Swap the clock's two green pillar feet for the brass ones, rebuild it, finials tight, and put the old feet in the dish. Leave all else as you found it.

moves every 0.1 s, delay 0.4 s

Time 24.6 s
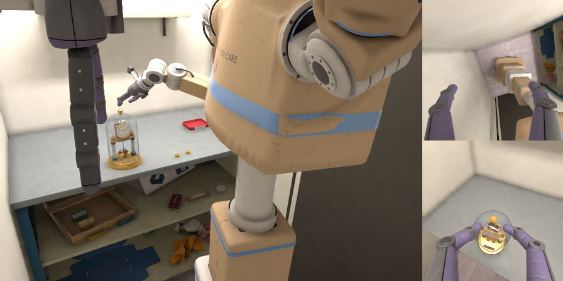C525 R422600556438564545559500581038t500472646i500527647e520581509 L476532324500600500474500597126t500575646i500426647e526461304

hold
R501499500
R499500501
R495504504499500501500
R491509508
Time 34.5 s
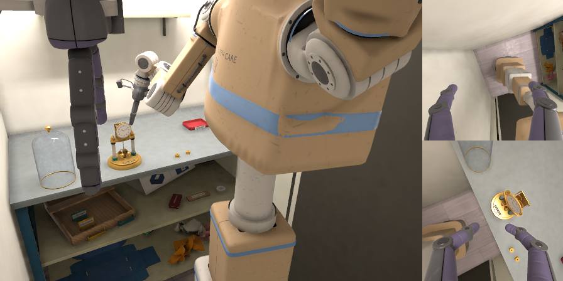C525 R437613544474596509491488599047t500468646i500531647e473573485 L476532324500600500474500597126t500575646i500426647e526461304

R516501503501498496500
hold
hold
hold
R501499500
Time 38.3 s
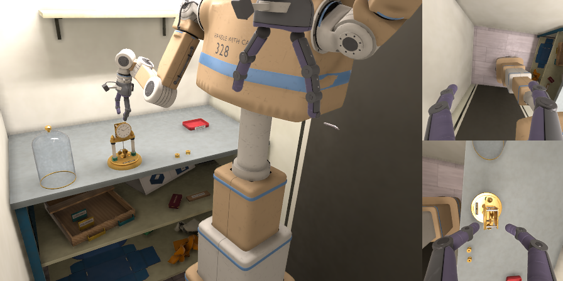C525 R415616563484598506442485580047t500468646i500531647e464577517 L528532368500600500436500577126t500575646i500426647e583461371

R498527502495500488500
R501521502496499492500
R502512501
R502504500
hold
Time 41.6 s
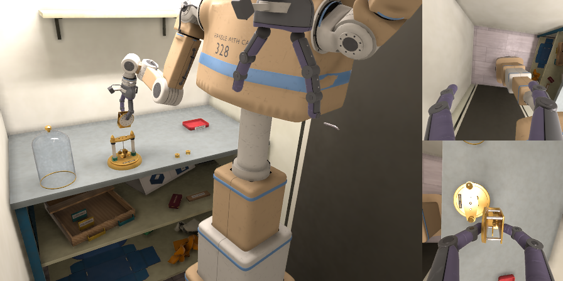C525 R415626582479597513443477579030t500477645i500523646e474582538 L528532368500600500436500577126t500575646i500426647e583461371

R502542516491500490500
R501535509492500491500
R502525504494500493500
R503514501
R503505501
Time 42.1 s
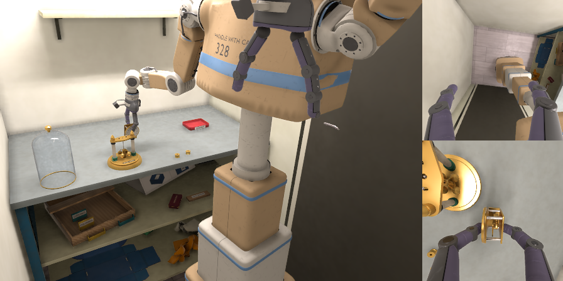C525 R415648596491599507441490580030t500477645i500523646e473575563 L528532368500600500436500577126t500575646i500426647e582461371

R502500500
hold
hold
hold
R502500499t500510497i500485495
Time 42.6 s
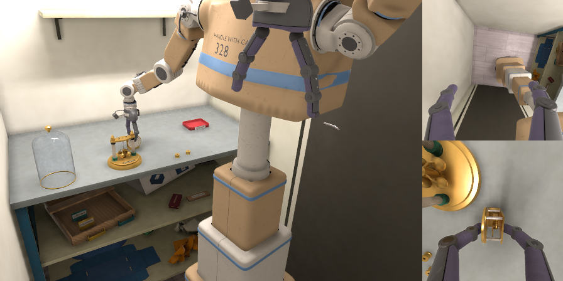C525 R415658598500600500441500580030t500477645i500523646e465568567 L528532368500600500436500577126t500575646i500426647e583461371

Rt500499500i500499500
Rt500498500i500502500
Rt500496500i500503500
Rt500496500i500503500
hold
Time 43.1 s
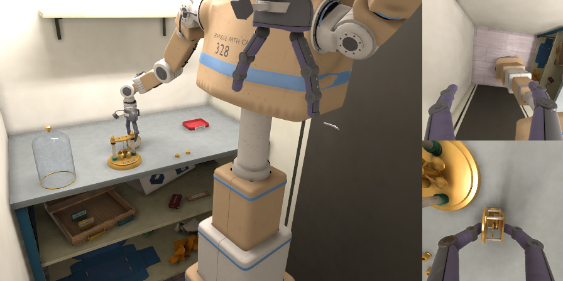C525 R415658598499600500441500580032t500477645i500525646e465568567 L528532368500600500436500577126t500575646i500426647e582461371

hold
Rt500499500i500501500
R501494500t500499500
R501486500
R501473498500502500500t500499501
R501459497500507500500
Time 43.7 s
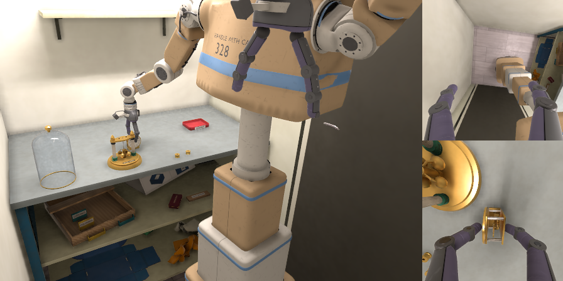C525 R416659598500600500441500580041t500472645i500529647e465569567 L528532368500600500436500577126t500575646i500426647e582461371

R502453494500518500500
R503454489500533500500
R505463484499545499500
R505473482499550499500
R504482482499552499500
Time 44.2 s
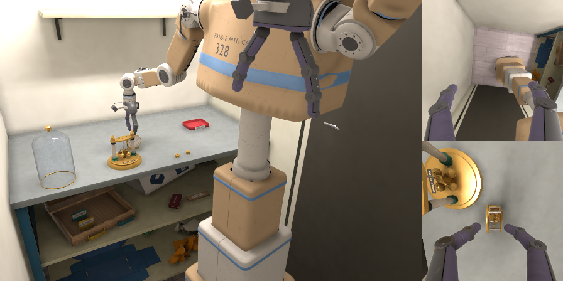C525 R415644597499600501450499587042t500470646i500529647e468573562 L528532368500600500436500577126t500575646i500426647e582461371

R504487482500552500500
R505491482500552500500
R505494482500551499500
R505496482500552499500
R504497482500552500500e510505490
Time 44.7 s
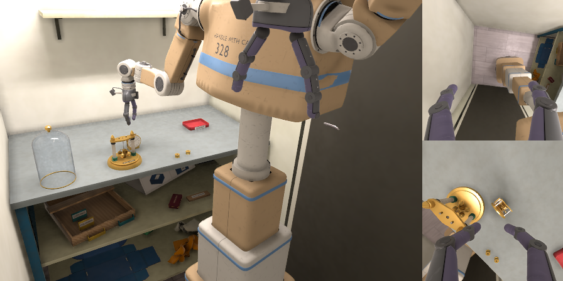C525 R418632588499600500533500594042t500470646i500529647e468579546 L528532368500600500436500577126t500575646i500426647e582461371

R504497482500552500500e510504490
R504498482500552500500
R505499483500551500500
R505501483500552500500e517503505
R504503486499545500500e515502511
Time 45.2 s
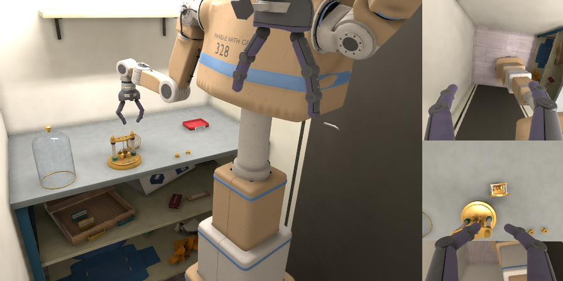C525 R420630579500600500596500529042t500470646i500529647e474582540 L528532368500600500436500577126t500575646i500426647e582461371

R503507488499535500500e510500511
R502506493500523500500
hold
R501500499500503500500
R501499500
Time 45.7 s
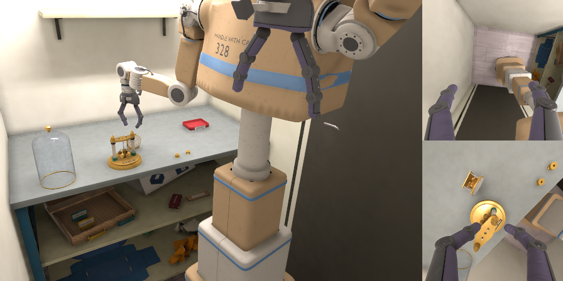C525 R422632571499600500587501450042t500470646i500529647e482583542 L528532368500600500436500577126t500575646i500426647e582461371

hold
R501501501t500506500i500495500
R501505500499499500500
R501510500t500506500i500495500
R501514500500500500500t500503499i500497499e496500498
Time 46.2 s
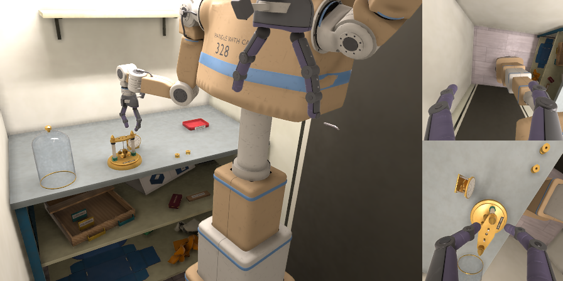C525 R422633570500600500581501442042t500470646i500529647e483583543 L528532368500600500436500577126t500575646i500426647e582461371

R501513501t500509497i500488496e497500500
R501509501t500505499i500494499e497500500
R501504500t500510497i500486496
R501501500t500495501i500505502
Rt500493502
